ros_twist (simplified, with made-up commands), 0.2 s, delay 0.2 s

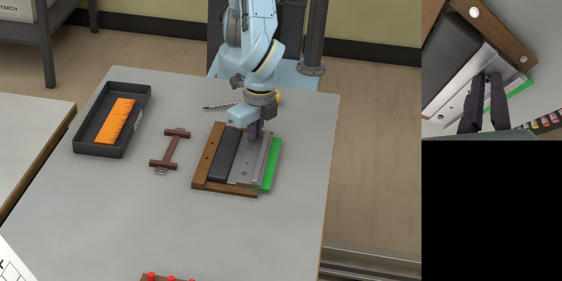R 523 106 32, 0 1 -100, -82 57 0, 9. Camera 1795 258 903, -80 -16 -57, -21 98 3

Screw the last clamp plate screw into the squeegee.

twist: {linear: {x: 0.011, y: 0.002, z: 0.000}, angular: {x: 0.00, y: -0.01, z: -2.16}}
gripper: {position: 0.009}
